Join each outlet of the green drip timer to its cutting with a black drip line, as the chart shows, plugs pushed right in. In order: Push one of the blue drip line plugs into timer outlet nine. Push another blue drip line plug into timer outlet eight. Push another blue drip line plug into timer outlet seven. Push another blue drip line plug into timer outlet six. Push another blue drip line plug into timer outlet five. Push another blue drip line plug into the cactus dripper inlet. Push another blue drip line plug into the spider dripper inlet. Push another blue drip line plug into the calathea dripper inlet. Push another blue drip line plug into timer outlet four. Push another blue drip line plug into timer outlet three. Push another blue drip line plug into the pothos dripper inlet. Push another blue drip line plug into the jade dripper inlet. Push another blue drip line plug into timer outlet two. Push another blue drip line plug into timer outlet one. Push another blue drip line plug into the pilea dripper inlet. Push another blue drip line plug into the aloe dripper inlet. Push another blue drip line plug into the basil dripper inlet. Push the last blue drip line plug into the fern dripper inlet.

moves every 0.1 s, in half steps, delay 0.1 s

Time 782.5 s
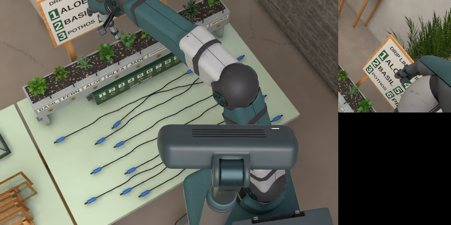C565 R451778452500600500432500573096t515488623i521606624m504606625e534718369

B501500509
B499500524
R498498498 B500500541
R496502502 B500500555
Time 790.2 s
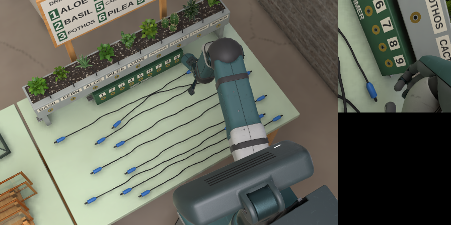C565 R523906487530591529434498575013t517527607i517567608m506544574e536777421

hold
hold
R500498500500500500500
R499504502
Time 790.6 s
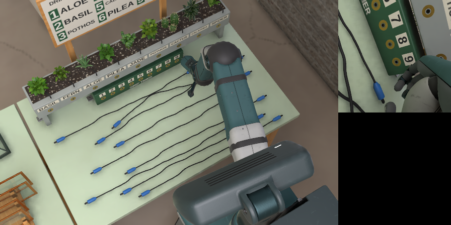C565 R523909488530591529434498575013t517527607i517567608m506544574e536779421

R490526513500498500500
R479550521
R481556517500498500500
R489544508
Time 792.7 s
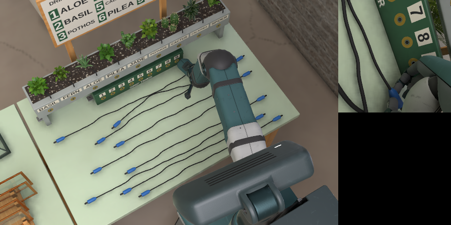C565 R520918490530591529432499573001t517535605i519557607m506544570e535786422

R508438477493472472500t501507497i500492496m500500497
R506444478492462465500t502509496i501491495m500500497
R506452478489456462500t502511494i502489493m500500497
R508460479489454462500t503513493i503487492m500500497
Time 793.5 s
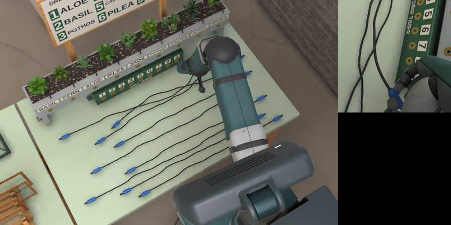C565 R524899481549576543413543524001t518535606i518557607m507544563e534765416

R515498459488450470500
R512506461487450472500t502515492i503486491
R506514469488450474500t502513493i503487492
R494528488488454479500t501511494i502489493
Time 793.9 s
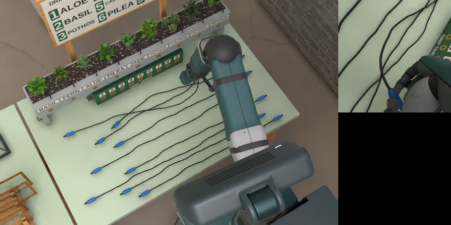C565 R526898473546570555422561487002t518535606i519557607m507545563e533763415

R481542508490460484500t501507497i502493496m500500499
R462554533493468488500i502492496
R451560552494474493500t501509496i502490495
R451544561497484496500t502511494i502488493
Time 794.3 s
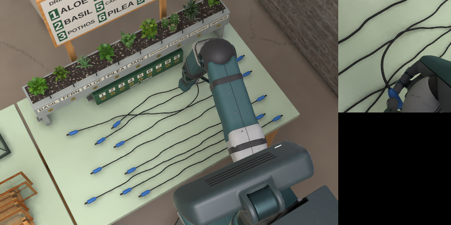C565 R520908477537569562436567463002t518534606i519557608m507545562e529776418

R459520558t502513493i502487492m500500501
R472504540500498500500t502515492i503485491
R483500521t502516491i503484489
Rt502515492i503486491
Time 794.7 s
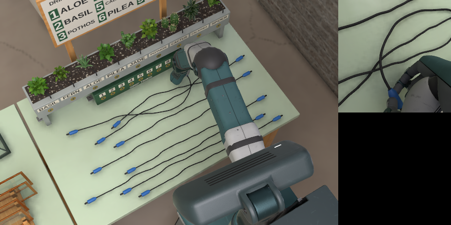C565 R513912487535570563439568459002t518534606i518557607m507545563e527785419

Rt501511495i502489494m500500499
R500500500502500501500t501506497i502493496
hold
hold
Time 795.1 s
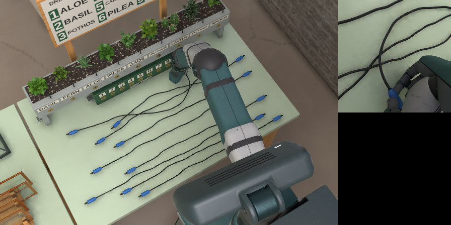C565 R513912488535569563439568459002t518534606i519557608m507545562e527785419

R496498509495498497500
R490498517491498496500
R487500523489498495500
R488500521489498495500
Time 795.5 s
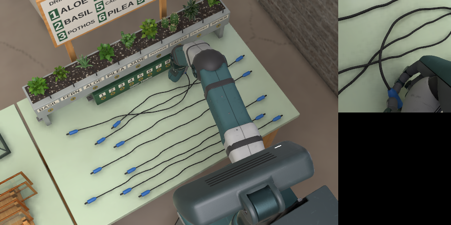C565 R511912490535571561440567456002t518534606i520557608m507545562e526789419

hold
R498498504498500499500
R500500500
hold
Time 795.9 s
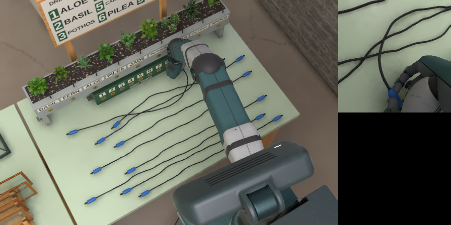C565 R510912492536573558442566453002t518534606i520557608m507545562e526791419

hold
R500502500505502503500
R500502500511502505500
R498500504
R494498508
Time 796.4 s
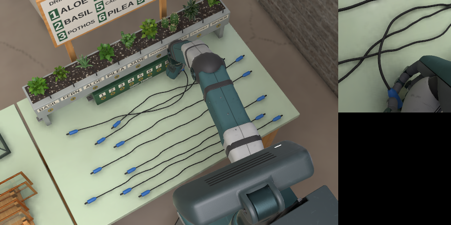C565 R510913492535571561440567456002t518534606i520557608m507545562e526790419

R491500514
R491500514
R496500509
Rt500507497i500491495m500500501
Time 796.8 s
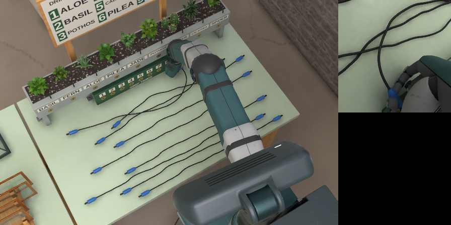C565 R509912495535571561440567456002t519534606i520557607m507545562e526792419

Rt501509496i501490494
Rt501511495i502488493
Rt502513493i503486491
R497496507t502515492i503485490
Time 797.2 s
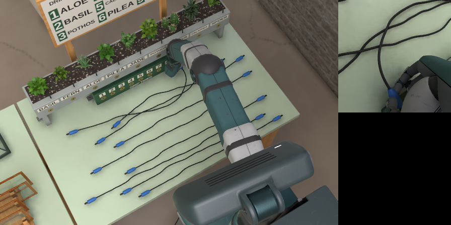C565 R509913495535571561440567456002t519534606i519557607m507545563e526792419

R493496514t502516491i504484489
R491496518
R490498517t501516492
R491496518
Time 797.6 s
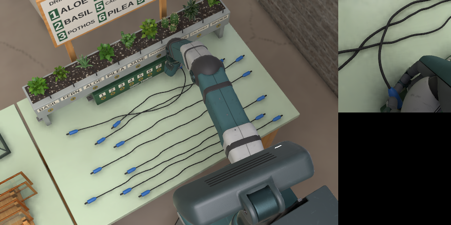C565 R508913496535571561440567456001t519535605i519557607m507545563e526794419

R494490522
R492492521
R491498515
R494498508
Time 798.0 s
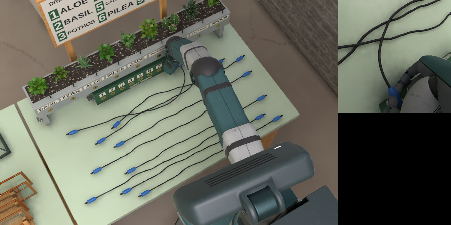C565 R507913497535571561440567456001t520535605i518558607m507545563e526796419

R498496504
R499496502
hold
hold
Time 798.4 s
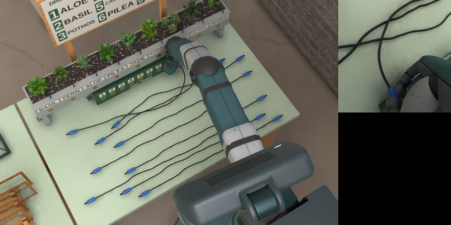C565 R507913497535571561440567456001t520535605i518558607m507545563e526795419

R499498502t500513494i504485490
Rt500506497i502492496
R500498500t500499500i500501500
R502498496t500497501i499502500
R502486486501506503500t500496501i499504500
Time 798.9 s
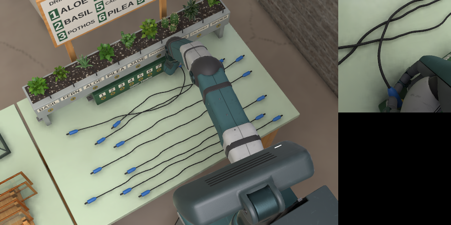C565 R507912497535571561440567456003t520534606i519559608m507545563e526794419

R506472469504514506500t499493501i499508499m500499504
R522452453510526511500i499509499m500498507
R542438445512538517500t498496500i499505500m500498507
R563432450513548519500m500500506
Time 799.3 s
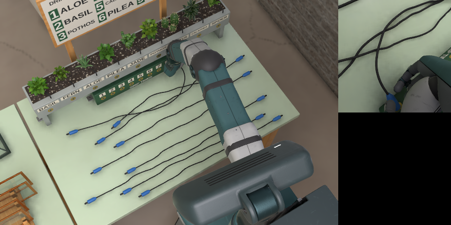C565 R509907491538570560433566465012t519528607i517566607m507544566e526783419

R578434457514556522500t499500500m500501505
R586442468515558525500
R585450480515558525500
R579466497514556527500
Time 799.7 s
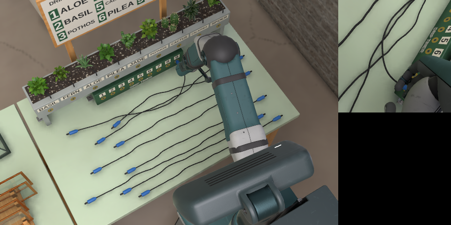C565 R527892481549571550416553507014t517527606i517568608m507544574e536759415

R572480512516556527500
R564498533517554530500
R555514552519552531500
R543532569519548531500
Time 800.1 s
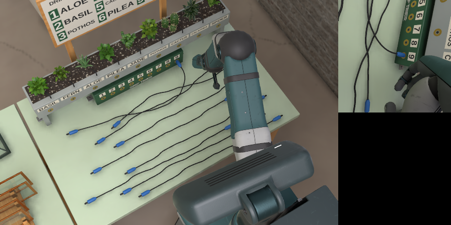C565 R539889483552576539416535542014t517527606i517568608m507544574e543757415

R535546576519544531500
R528558566517538530500
R524562553515532525500
R518562537513522519500
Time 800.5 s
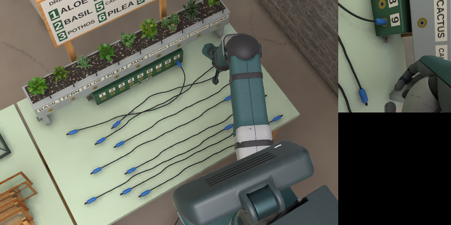C565 R548899498545583532432508573014t517527606i517568608m507544574e549775422

R511556523509516513500
R504536511506508507500
hold
hold
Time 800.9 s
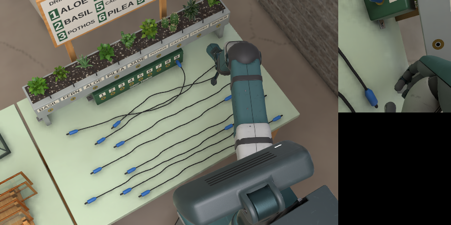C565 R550909503541585532440498580014t517527606i517568608m507544574e551784424

hold
R498500499500500500500
R498504499
R501528498
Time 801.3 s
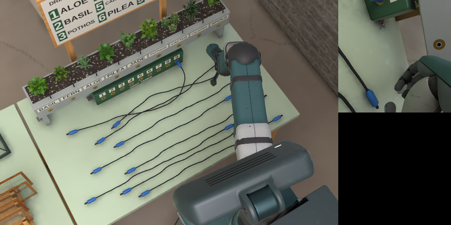C565 R550909502541585533440498580014t517527606i517568608m507544574e550784424

R502554496
R502558496
R499542497
R498522499
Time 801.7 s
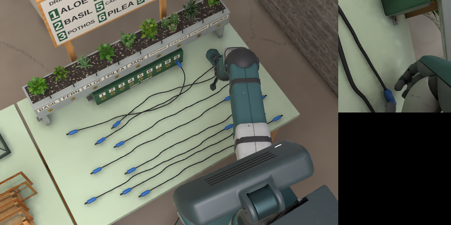C565 R550919502541585533440498580014t517527606i517568608m507544574e551794424

hold
hold
Rt501504500i501495500
hold
hold
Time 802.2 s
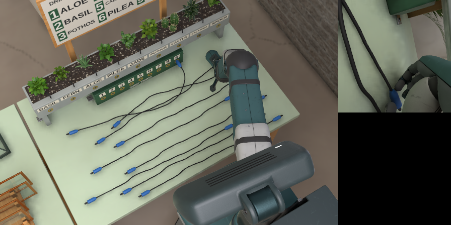C565 R550920502541585533440498580012t517528606i518565607m507544574e550795424

Rt500503500i500495500
hold
Ri500496500
Rt501502500i501496500
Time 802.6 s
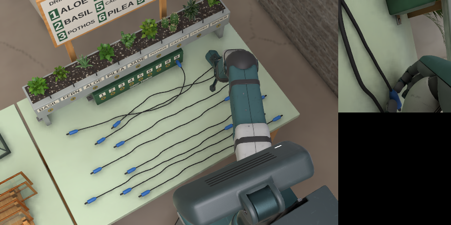C565 R550920502541585533440498580006t517531606i518561607m507544574e550795424

Rt501503501i501496501
R503504499t501502501i500498501
Rt501505497i501495497m500500499
Rt502511493i502489493m500500497
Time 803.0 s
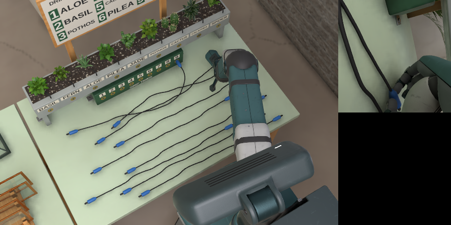C565 R550920502541585533440498580003t517533607i519559608m507544574e550795424

R503504499t502516490i503485489
R502500496t502516492i503485491m500500497
R500478496499498497500t502517492i503484491m500500497
R500452496497494492500m500500497
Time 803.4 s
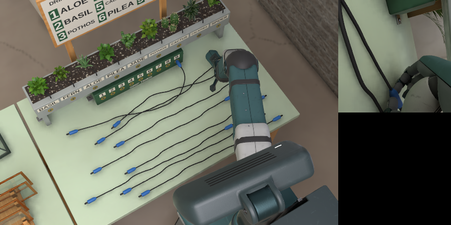C565 R550920502541585533440498580001t518535605i519558607m507544571e551795424

R497424492492484483500t501515492i503485491m500500497
R492410489490474475500t501513493i503486492m500500497
R486408487487464467500t501514492i503485491m500500497
R485414484484458464500t502516491i503483489m500500497
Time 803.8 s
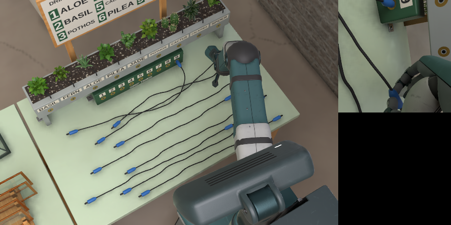C565 R549906500546582534431508572001t518535606i519558608m507544567e549780423

R486424478482456463500m500500497
R483438470483454465500m500501498
R482454458485452466500m500501498
R480468449484450468500
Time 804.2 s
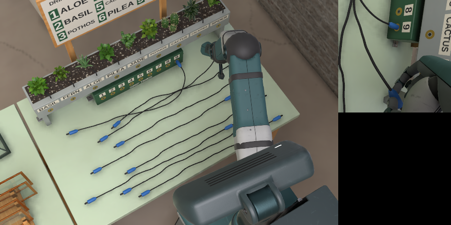C565 R545888495554572543417537542001t518535606i519558608m507545563e546761417

R478484439483450470500
R473496434485450471500
R465512435486450473500
R454526438487450476500
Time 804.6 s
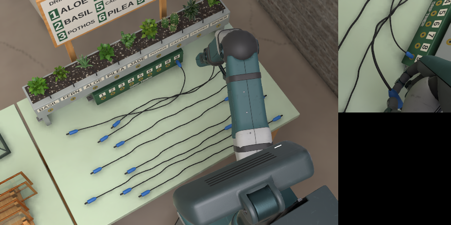C565 R541885484552566554418556510001t518535606i519558608m507545562e543755414

R443542451489454481500t502514492i503485490
R434554462493460486500t501510495i501488493
R421568476495464491500t501506497i501492495m500500499
R411578487494468493500t501508496i502491494
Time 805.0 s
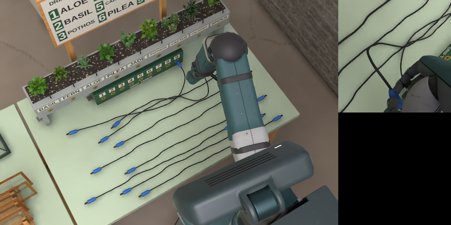C565 R527895474539564566430567477002t518535606i518558608m507545562e532761415

R409580501496472494500t501510495i502489493m499500500
R414572514498476495500t501512494i503487492m500500501
R432548532501486498500t501514493i503486491
R450522545500494500500t502516492i504484490
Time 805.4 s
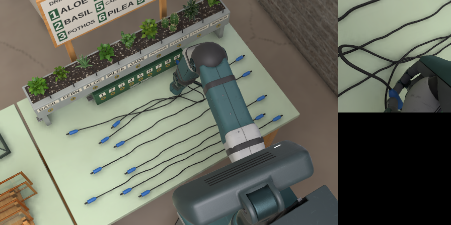C565 R511909475530564571438569463002t518534606i518558608m506545562e524774416

R470506536t502516491i504484489
R481500522
hold
Rt502512494i503487492
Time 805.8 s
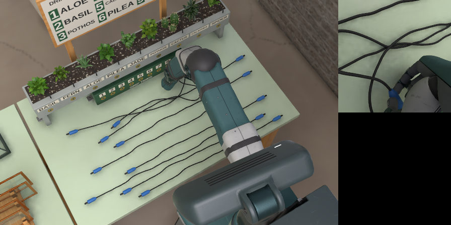C565 R504912482528564571439569462002t517535605i518558608m507545563e522781417

Rt501508496i502490494m500500499
Rt501506498i502492496
hold
R498500504498500499500i502492495
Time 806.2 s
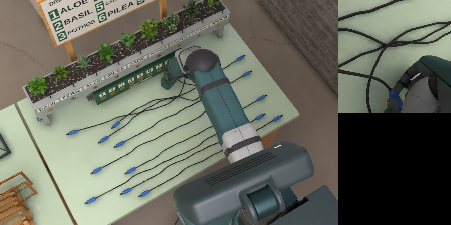C565 R503912483528564572439569462002t518534606i518558608m507545562e522782417

R494500513492504498500
R491500518486506496500
R490500522484508497500
R491500520486508496500
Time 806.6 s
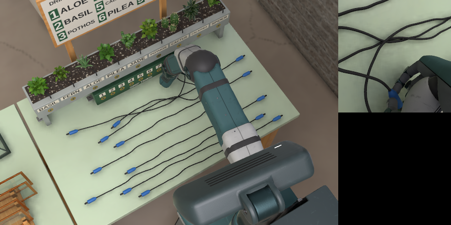C565 R502912485530567567439568459002t518534606i519558608m507545562e521784417

R492500516t501507497m500500501
R492500512t501508497i501491495
R491500514t501507497i501492495
R492500512
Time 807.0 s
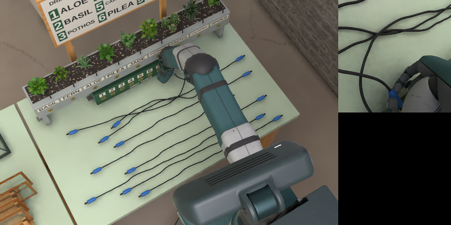C565 R500912488533571562439566457002t518534606i519558608m507545562e521789417

hold
Rt500509496i501490494
Rt500511495i501488493
R498498504t501513494i502487492
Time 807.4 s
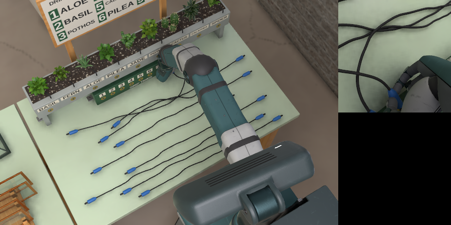C565 R500912489533571562439566457002t518534606i519557607m507545563e521790417

R497498505t501516492i502485490
R496500509500500500500t501517491i500485489
R491500515
R490500517
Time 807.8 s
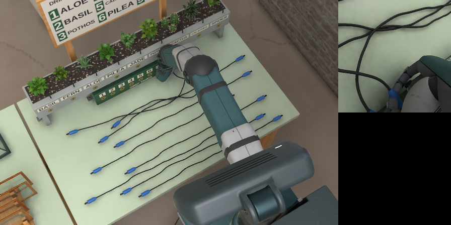C565 R500912490533571562439566457002t518534606i519557607m507545563e521790417

R490496517
R492492521
R494490522
R492496516
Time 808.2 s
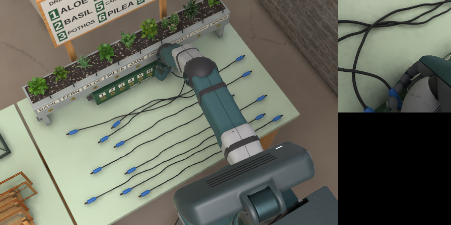C565 R499913491534571562439566457001t519535605i518557607m507545563e521793417

R491498514
R497496507
R498496504
hold
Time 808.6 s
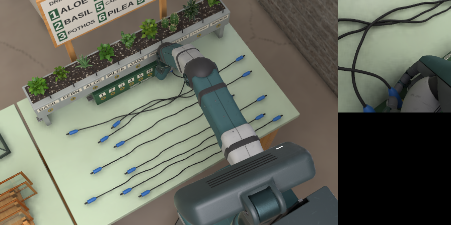C565 R498913491533571562439566457001t519535605i518558607m507545563e521793417

R500496504
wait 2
R500498504t500510495i502490494
R501498503t500502499i500498499
R502498501t500498500i500502500
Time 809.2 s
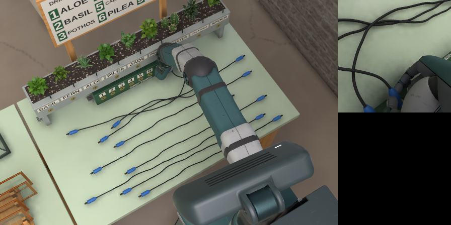C565 R499913491533571562439566457001t519535605i518558607m507545563e521792417

R502498496t500496501i499503500
R505486485501506503500t500493501i499508500m500499502
R513468468506514507500t499492502i499508500m500499506
R538448458509530513500t499496501m500498507
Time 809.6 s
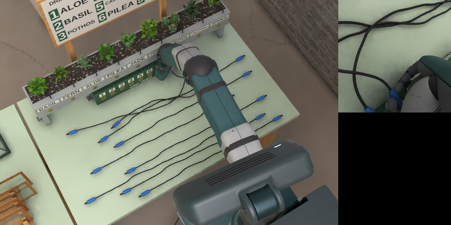C565 R499912490534571562438566458007t519531606i518562608m507545563e521789417

R564436457512542517500i500502500m500499507
R588434469512552521500m500500506
R602438480512556521500i500499500
R613444491512558521500
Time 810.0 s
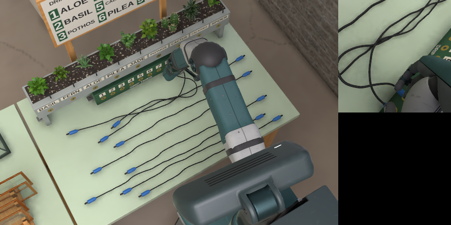C565 R511899482542570557422560484014t518527607i517568608m507543571e526769415

R618452503513560524500
R617466515515562525500
R614478530517562526500m500500501
R610496548518560526500
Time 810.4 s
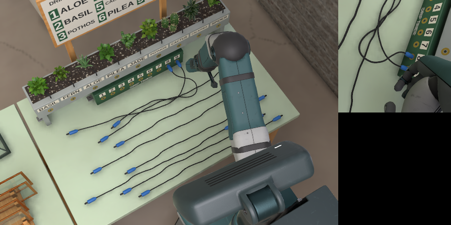C565 R535889481552574544415545526013t518527607i517567608m507544573e540757415

R605512563518558526500
R596532574520554527500
R584546580520550527500
R572556572519542525500
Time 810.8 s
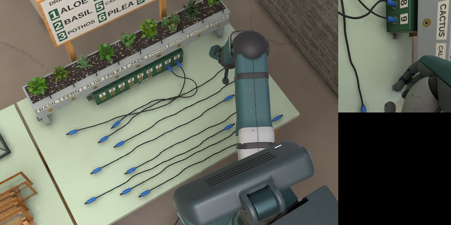C565 R556891492552579531427522565013t518527607i517567608m507543574e553763419

R558562560518534522500
R540564541516526518500
R526558525512518512500
R512536512508508506500
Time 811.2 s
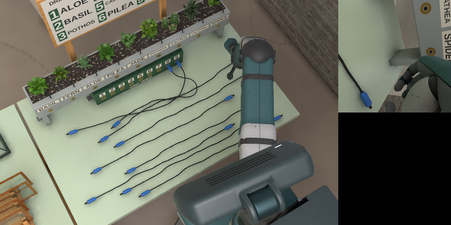C565 R569904505546584528446502584013t518527607i517567608m507543574e560781423

R500514504504502502500
hold
hold
hold
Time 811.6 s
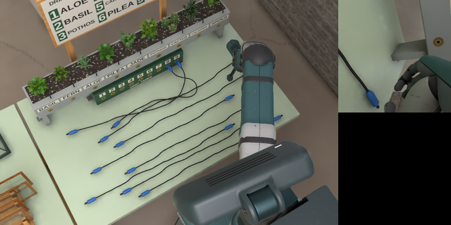C565 R570909506545585529449498586013t518527607i517567608m507543574e561786424

hold
R503530499
R504558500
R504560500
R502542501
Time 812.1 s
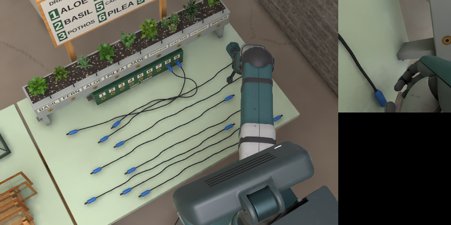C565 R571915506545585528449498586013t518527607i517567608m507543574e561792424

R501522498
hold
Rt500499500
hold
Rt501504500i501495500
